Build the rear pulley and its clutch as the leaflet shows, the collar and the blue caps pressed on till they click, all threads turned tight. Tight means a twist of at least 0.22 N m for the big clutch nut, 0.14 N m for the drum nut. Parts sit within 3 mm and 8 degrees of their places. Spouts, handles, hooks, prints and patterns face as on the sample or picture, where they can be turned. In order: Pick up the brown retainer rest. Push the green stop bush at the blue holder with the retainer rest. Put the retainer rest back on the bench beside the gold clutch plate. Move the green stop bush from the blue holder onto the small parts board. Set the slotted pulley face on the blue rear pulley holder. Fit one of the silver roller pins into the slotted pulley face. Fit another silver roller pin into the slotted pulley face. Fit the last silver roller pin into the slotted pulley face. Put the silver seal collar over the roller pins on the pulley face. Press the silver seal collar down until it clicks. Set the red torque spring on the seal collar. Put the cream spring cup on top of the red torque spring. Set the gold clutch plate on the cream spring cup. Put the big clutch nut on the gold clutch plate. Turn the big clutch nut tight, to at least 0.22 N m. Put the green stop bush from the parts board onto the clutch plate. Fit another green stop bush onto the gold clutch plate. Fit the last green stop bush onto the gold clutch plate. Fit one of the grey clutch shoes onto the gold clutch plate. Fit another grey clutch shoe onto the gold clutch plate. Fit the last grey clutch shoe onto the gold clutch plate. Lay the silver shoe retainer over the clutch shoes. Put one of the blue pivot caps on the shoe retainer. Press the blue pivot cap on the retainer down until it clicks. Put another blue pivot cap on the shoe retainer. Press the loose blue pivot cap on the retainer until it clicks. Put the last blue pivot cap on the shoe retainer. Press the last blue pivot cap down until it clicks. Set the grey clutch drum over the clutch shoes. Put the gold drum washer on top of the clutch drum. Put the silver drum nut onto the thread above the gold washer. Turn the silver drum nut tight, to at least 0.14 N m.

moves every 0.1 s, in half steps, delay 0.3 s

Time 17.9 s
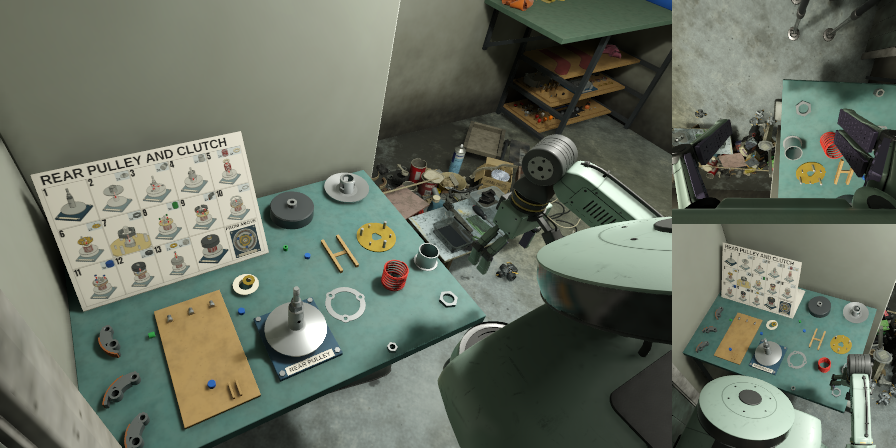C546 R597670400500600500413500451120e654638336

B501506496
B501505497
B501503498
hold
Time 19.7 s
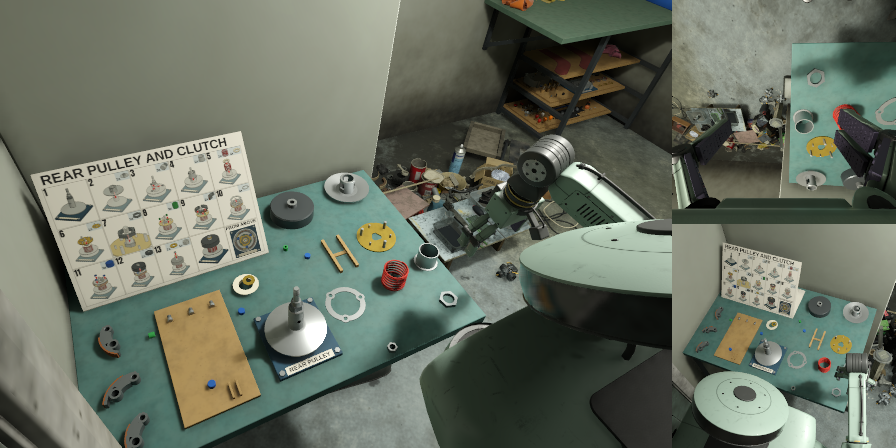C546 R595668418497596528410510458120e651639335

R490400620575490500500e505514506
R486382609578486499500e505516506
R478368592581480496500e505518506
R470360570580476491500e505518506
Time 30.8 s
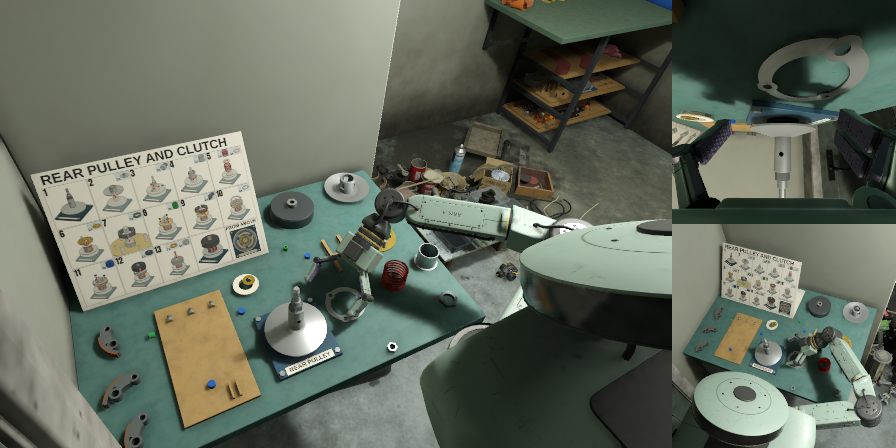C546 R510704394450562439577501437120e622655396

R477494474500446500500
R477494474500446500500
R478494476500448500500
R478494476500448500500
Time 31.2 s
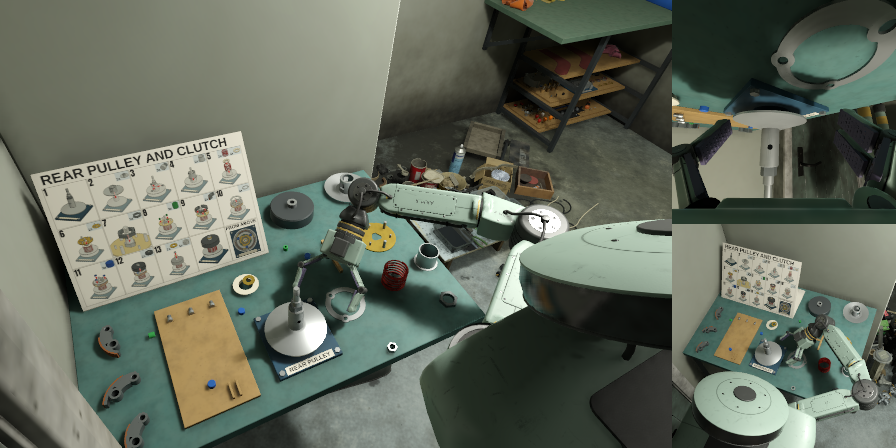C546 R506701389475562426595501468120e604656407

R478494476500446500500
R477496478500446500500
R477496478500446500500
R478496476500446500500e399486502
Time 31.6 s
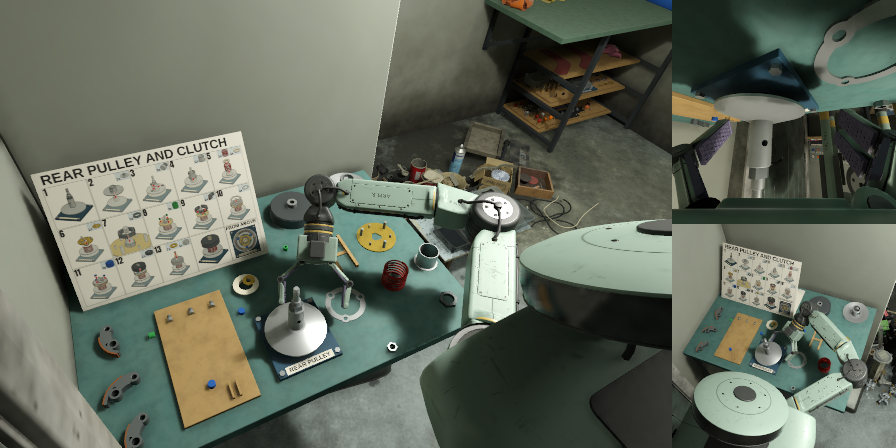C546 R501700384507562422600501509120e583657414

R477496478501448498500e404462492
R477496478500448500500e401448482
R477498478502446501500e403448475
R477500480502446501500e408464472
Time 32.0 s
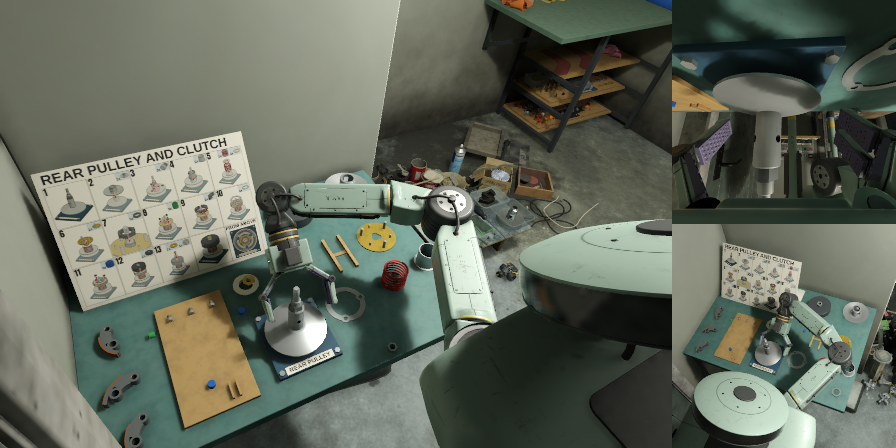C546 R496699379538561431588501548120e560654414

R477500480500446500500e410466466
R477500480500448500500e414446453
R477500480502446501500e414430438
R477500480502448501500e422436434
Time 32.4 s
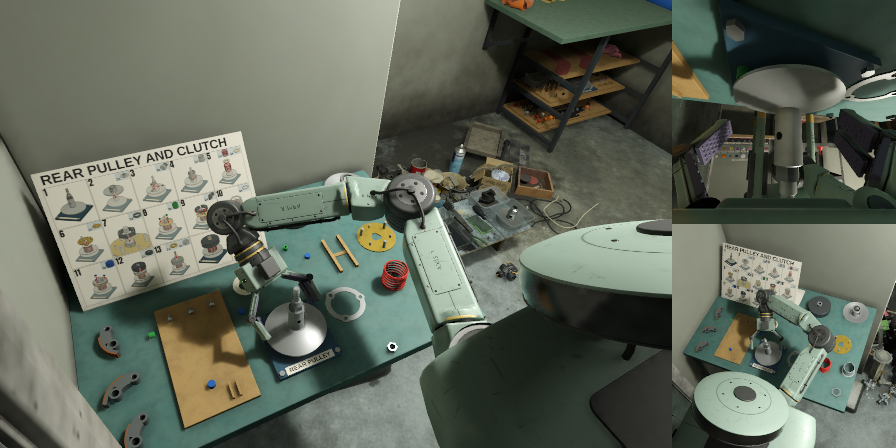C546 R491699375562562452561500579120e540645408

R475500480500446500500e428450434
R474500482500448500500e440462438
R474504482501446502500e446474444
R475508480501446502500e455482450
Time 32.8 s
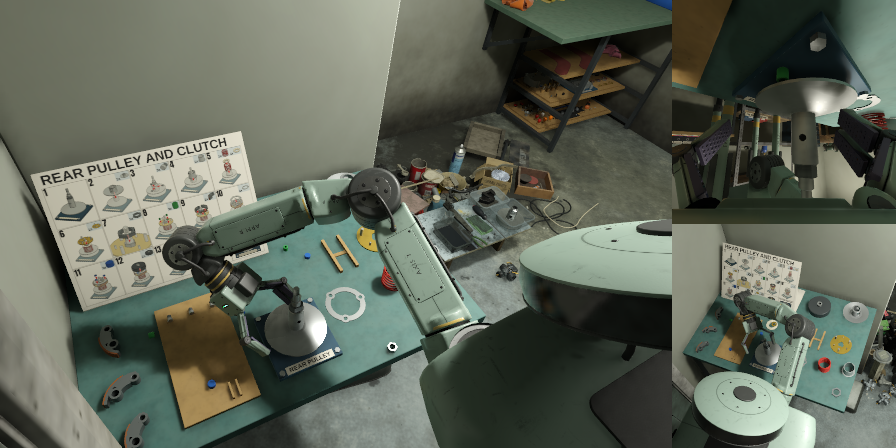C546 R486699370577561481524500597120e522632394

R475516480500446500500e457494457
R474520482500446500500
R474522482500450500500
R476520482499454502500
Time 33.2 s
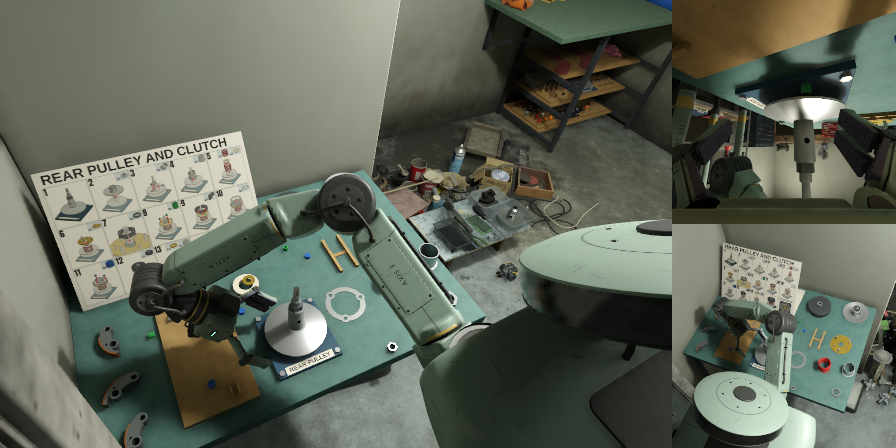C546 R480700366578562513483500599120e511628383

R481514486499464502500
R488508492500478500500
R495504496500490500500
hold
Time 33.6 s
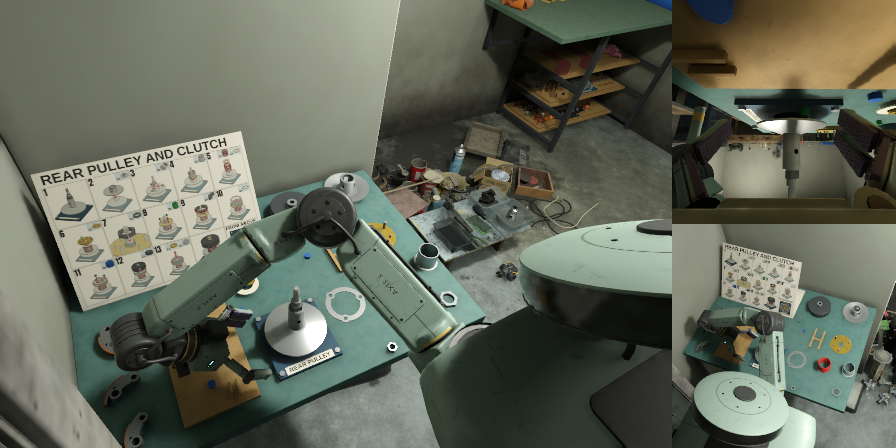C546 R475704362568562541448500586120e505630378

hold
hold
hold
hold
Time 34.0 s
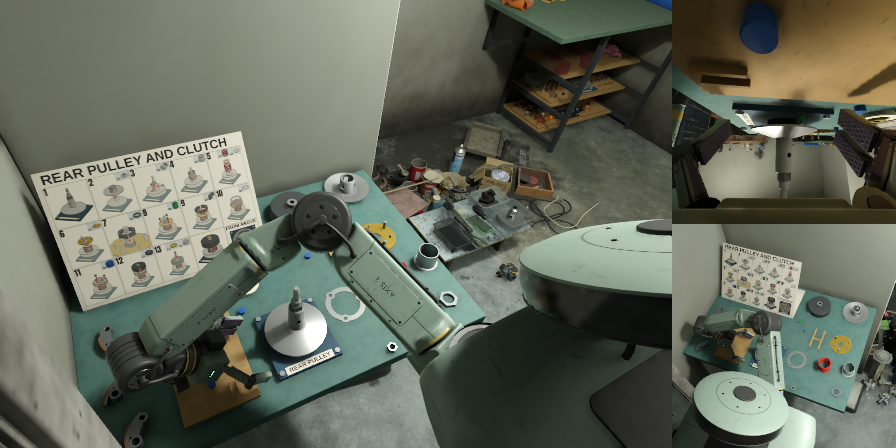C546 R474705361564562545442500582120e504630377

R501492504499498502500
R498484512496498505460
R496476526492496512460
R493472538488494517460
R491478550483492520460e561484546
R489486555480490523460e567502560
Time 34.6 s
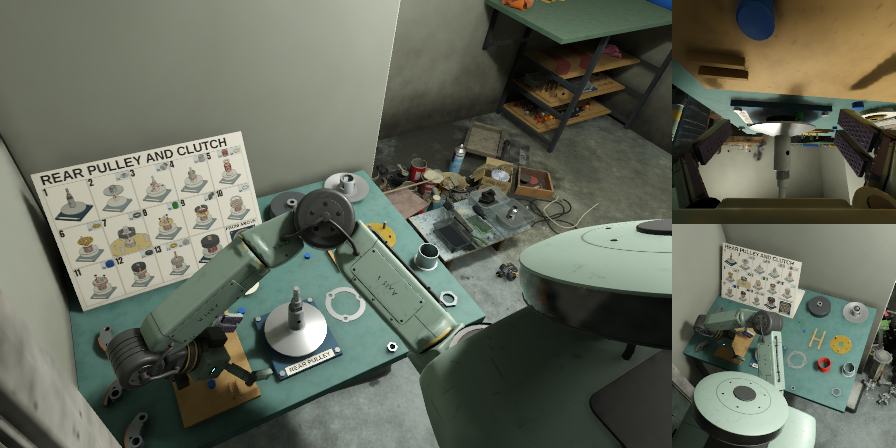C546 R473703363562564545441500581118e508627379

R490492560480490525460e571518568
R490496560480490525460e573522562
R489500562478490525460e574516552
R489500562478488525463e573512543
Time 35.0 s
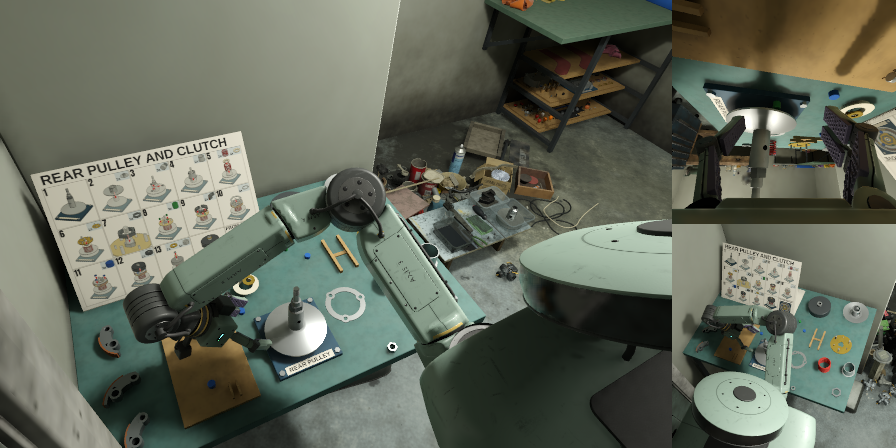C546 R471698374547579539436500577086e522626391

R488502561478488525500
R488502561476490524500
R489502562476490524500
R489504562476490524500
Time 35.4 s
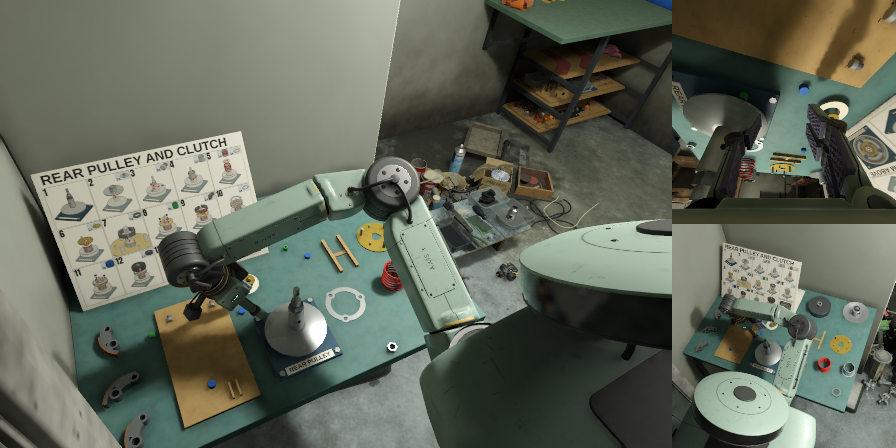C546 R469698389525593526429500570045e538630401

R489506557476490522500
R490508551478490518500
R493508536485494514500
R495508524491496510500
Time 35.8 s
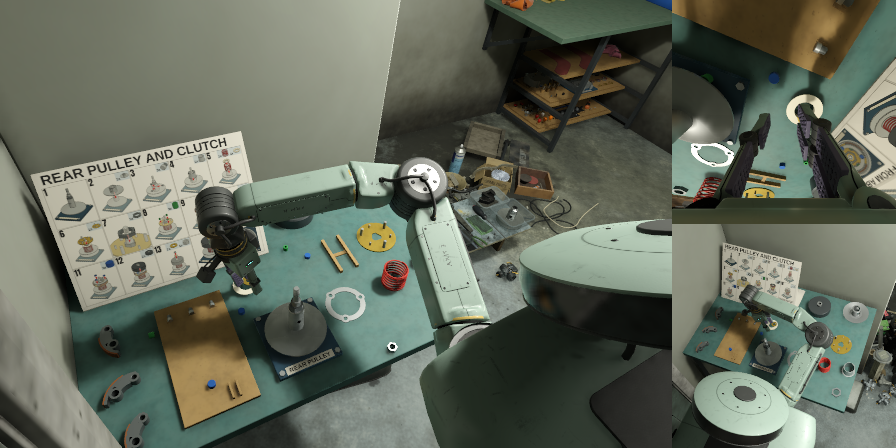C546 R466698401509599511424500565035e551638409

R499504510
hold
R500500500
hold
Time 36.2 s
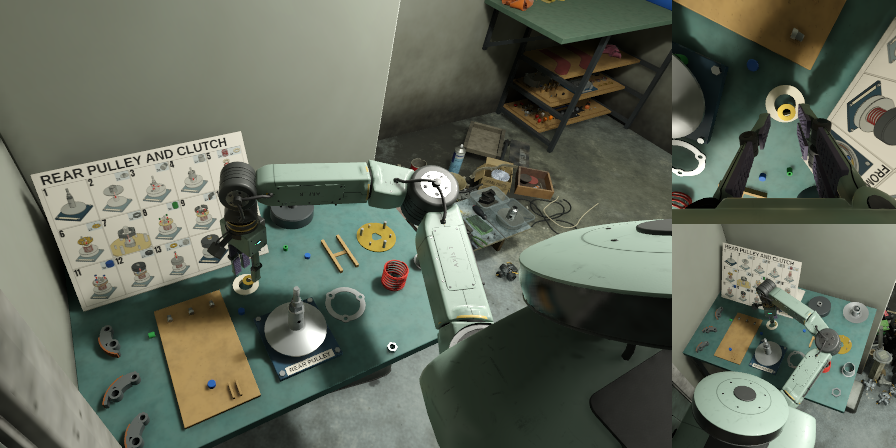C546 R465700408500600500421500562035e556643411

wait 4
R500506500
R498516499498500499500
R498526501
R499530502
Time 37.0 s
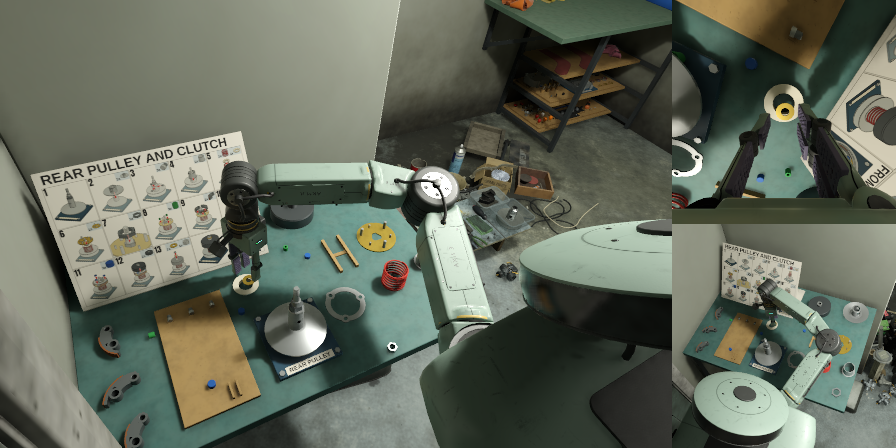C546 R465700409500600501421499562035e556643411

R500524500
R500516500
hold
R500504500
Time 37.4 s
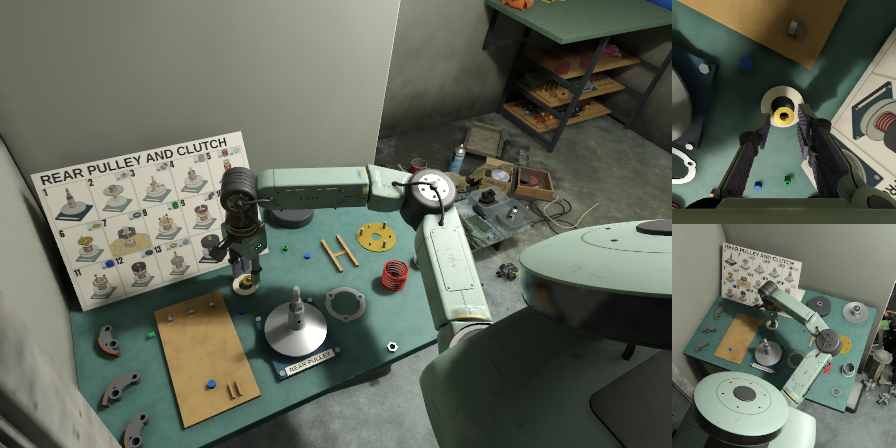C546 R465706409500600500421500562035e555645412

hold
R500504500500500500490
hold
hold
hold
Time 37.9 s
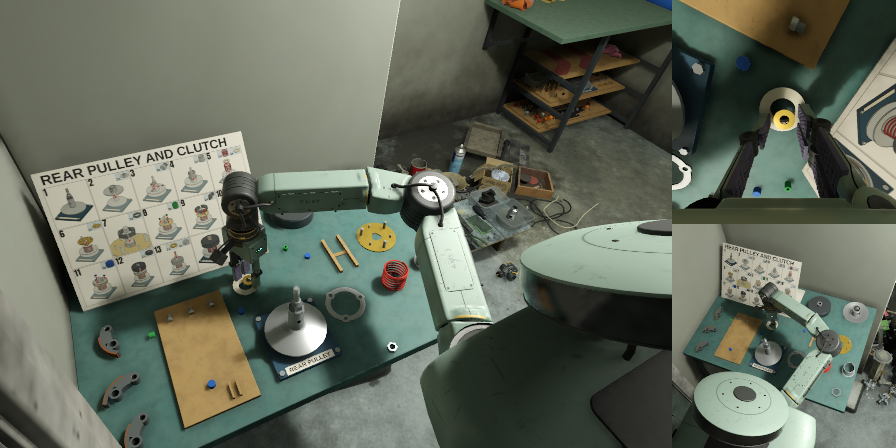C546 R465707409500600500421500562035e555646412

hold
hold
hold
hold
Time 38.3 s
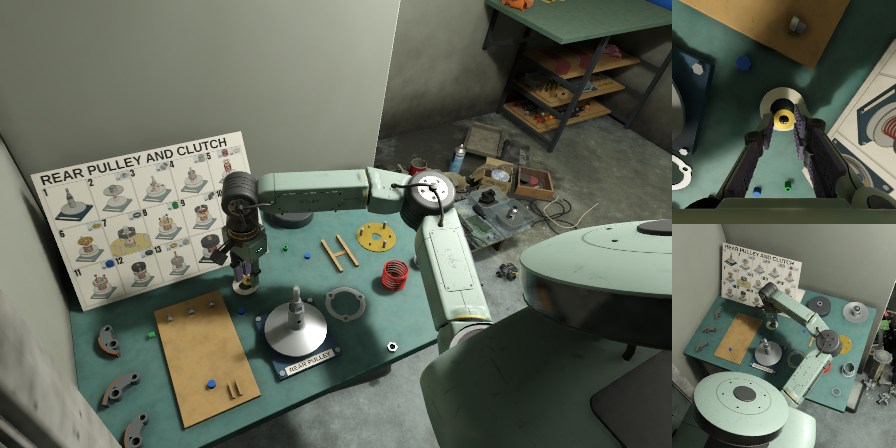C546 R465707409500600500421500562026e555646412

R499496496500504500500
R500488487500512500500
R500480465500532500500
R504478440500552500500
R503484421500568500500
R502494444500550500500
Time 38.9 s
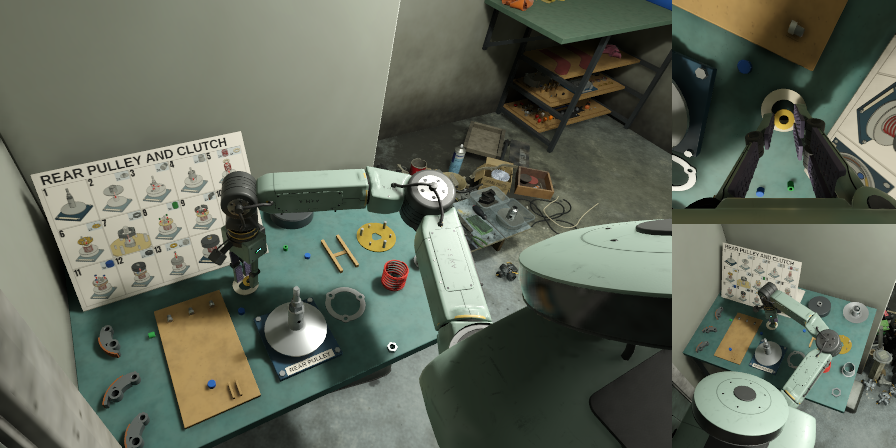C546 R465705407500600500426500567025e555644411

hold
R500500500
R500500500500500500500
hold
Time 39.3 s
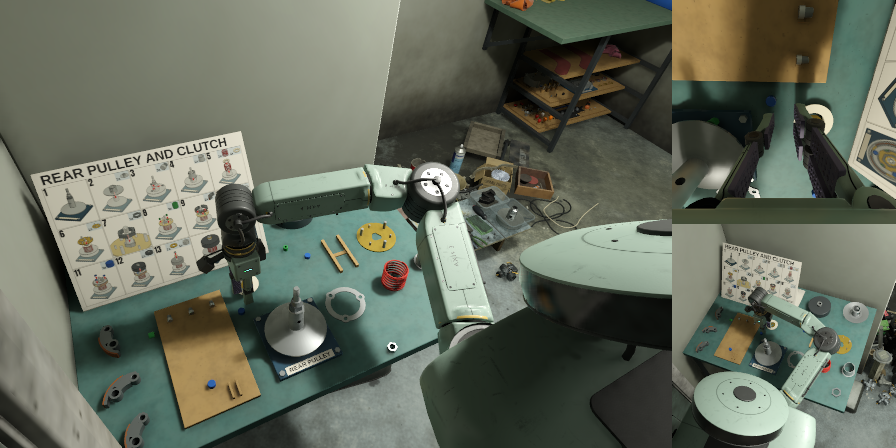C546 R465703394500600501456499590025e555639409

hold
hold
R501492504500496500500
R501484511500490500510
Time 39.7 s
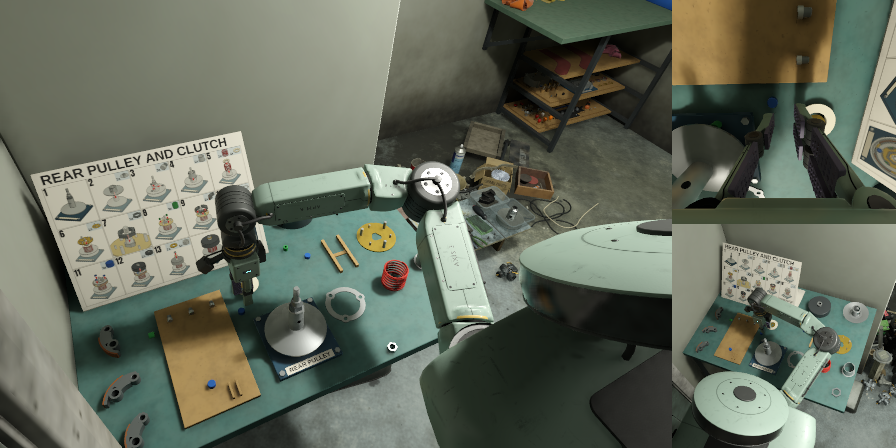C546 R465703394500600501456499590025e555638409

R499474525500478500500
R498466541500466500500
R497464551498456499500
R499470552498454499500
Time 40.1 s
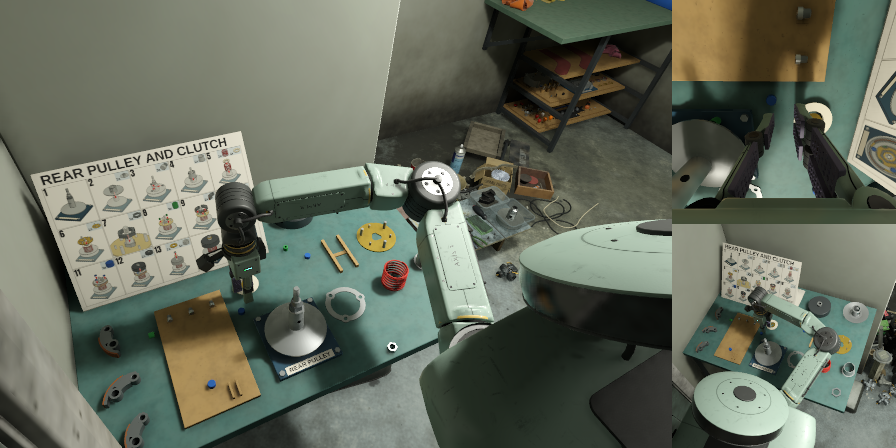C546 R465700396500600501451499587027e555638409

R498478541500464500500
R499486525502476501500
R498492512
hold
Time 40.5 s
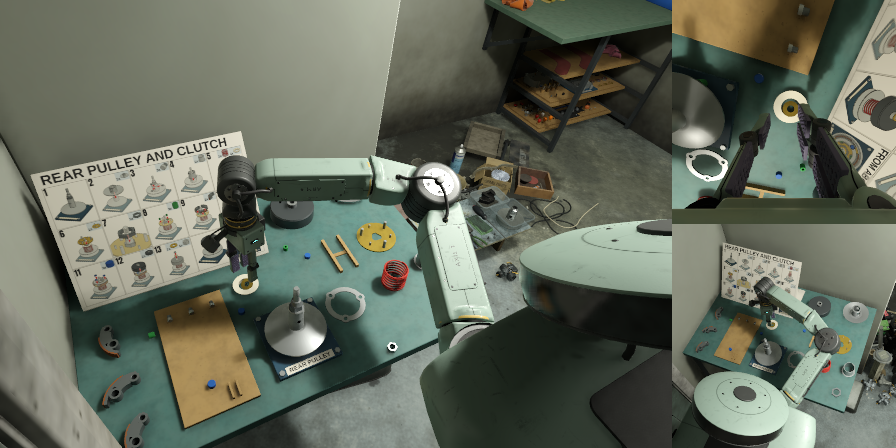C546 R465693407500600499426500567035e555640410

R500500500
hold
hold
hold
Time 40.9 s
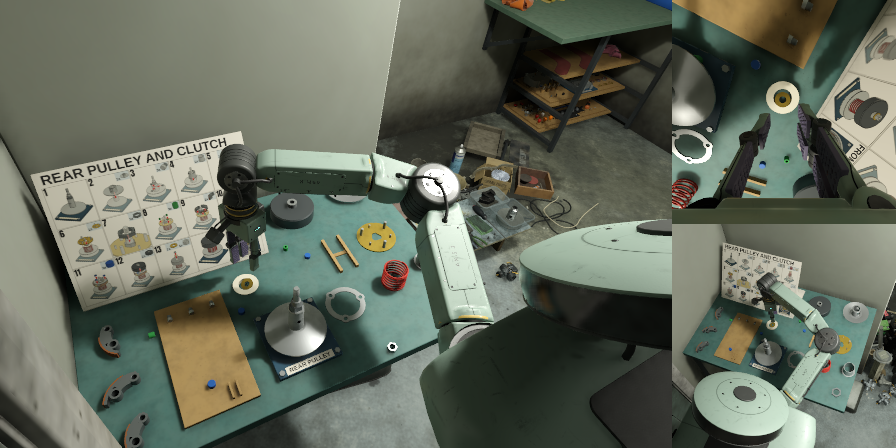C546 R465691409500600500421500562035e555640410

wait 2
R499510498
R497520495
R496528493501498498500
R496532493
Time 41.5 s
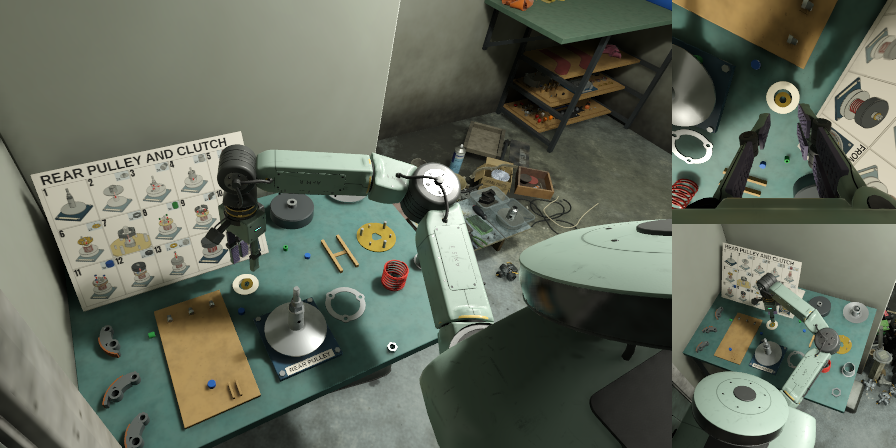C546 R465693408500600500421500562035e555640410

R496530493
R498524493
R499512496
hold
